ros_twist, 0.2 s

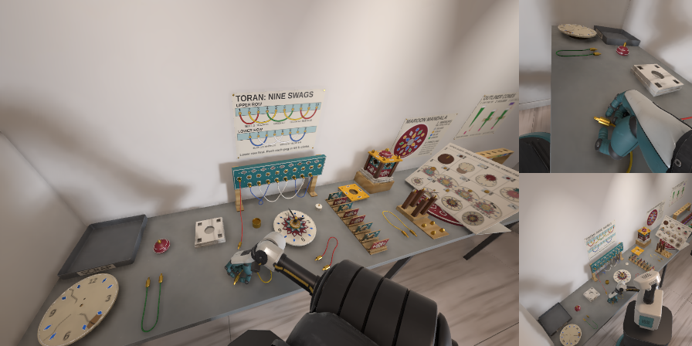R 332 -224 -3, -14 38 -91, 94 35 0, 12, tips 17 28 106, 18 66 108, 6 43 74, -10 40 66, -21 39 60. Base. Head -45 35. Camera 55 -67 717, 58 -58 -58, -71 -71 0

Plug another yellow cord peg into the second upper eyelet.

twist: {linear: {x: 0.003, y: -0.001, z: -0.003}, angular: {x: 0.00, y: 0.00, z: 0.00}}
gripper: {position: 0.008}
thumb: {thumb_x: 0.001, thumb_y: 0.021, thumb_z: -0.001}
index: {index_x: 0.001, index_y: -0.023, index_z: 0.001}
middle: {middle_x: 0.000, middle_y: 0.000, middle_z: 0.000}
ring: {ring_x: 0.000, ring_y: 0.000, ring_z: 0.000}
little: {little_x: 0.000, little_y: 0.000, little_z: 0.000}
cmd_vel: {linear: {x: 0.000, y: 0.000}, angular: {z: 0.00}}
head: {pan: 0.00, tilt: 0.00}
